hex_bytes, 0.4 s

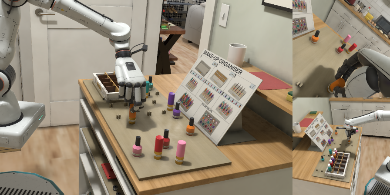R -3 578 1223, 0 100 0, 44 0 -90, 19, tips 22 46 176, 34 85 178, 9 88 177, -14 57 90, -30 56 81. Camera 668, 3 40 92, 100 -8 0

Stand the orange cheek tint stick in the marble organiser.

8157786417FF7FC81DF757FF7EE80E80080080080080781180380B7B77F98137C7
